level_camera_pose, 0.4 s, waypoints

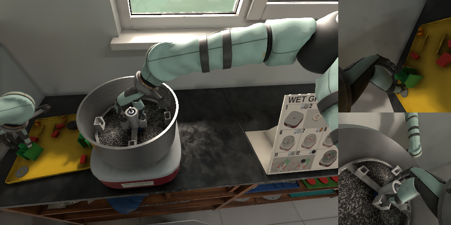R -108 345 285, -1 100 2, -100 -1 -4, 28, tips 13 18 104, 18 58 104, 4 59 104. L -523 478 259, -2 97 -26, 99 -1 -10, 43, tips 13 -11 104, 18 -67 105, 4 -67 106. Base. Camera 560, 1 75 66, 100 -1 0
R473586321499600502400499496028t500500500i500500500m500500500 L369619315498597474599499490043t500500500i500500500m500500500 B500500500

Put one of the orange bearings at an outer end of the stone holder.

R473589322500600501400500496014t502518496i499490498m500494499 L369625315498597474600499490043t500501500
